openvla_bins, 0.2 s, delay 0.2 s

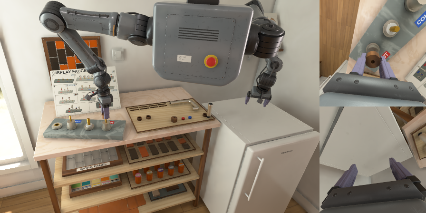R 570 -23 1293, 7 56 83, -97 -15 18, 94. L -305 45 1220, -4 87 48, -48 -44 76, 40. Base. Camera 766, 4 -88 -48

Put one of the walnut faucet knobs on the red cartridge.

128 128 128 128 128 128 255 128 129 128 128 128 128 82 128 128 128
